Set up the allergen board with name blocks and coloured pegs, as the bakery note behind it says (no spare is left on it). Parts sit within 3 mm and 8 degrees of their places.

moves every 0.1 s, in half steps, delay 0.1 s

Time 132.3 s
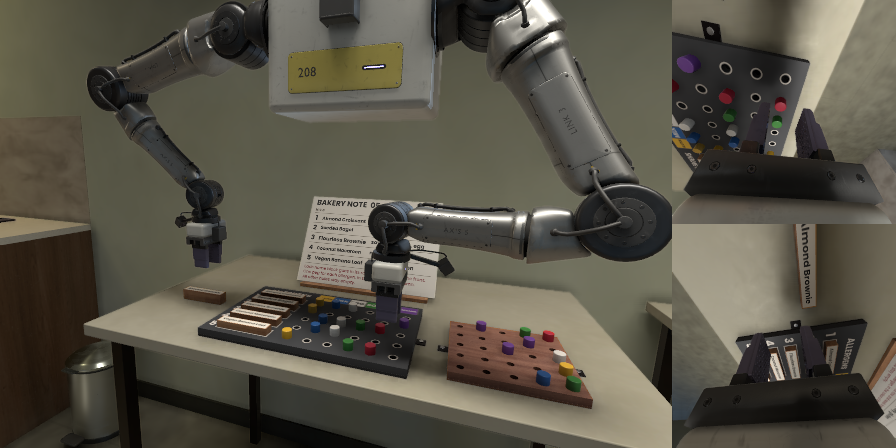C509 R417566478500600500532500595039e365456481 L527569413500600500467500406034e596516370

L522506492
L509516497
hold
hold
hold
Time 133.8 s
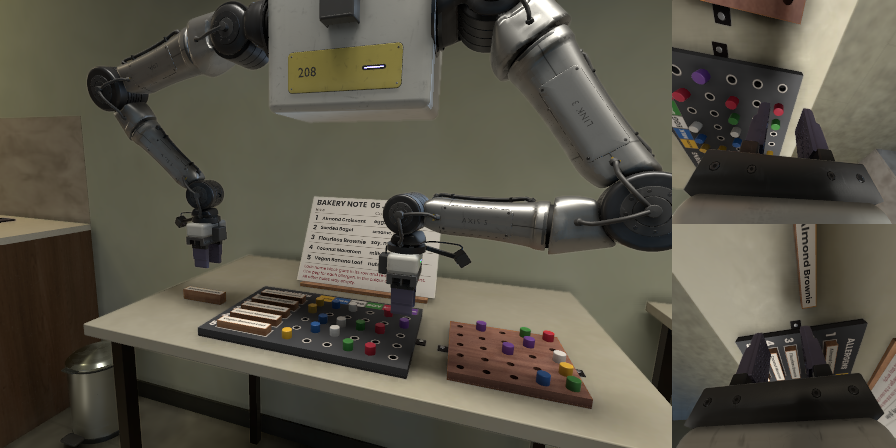C509 R417566478500600500532500595039e365456481 L532566411500600500467500406034e601513369

done
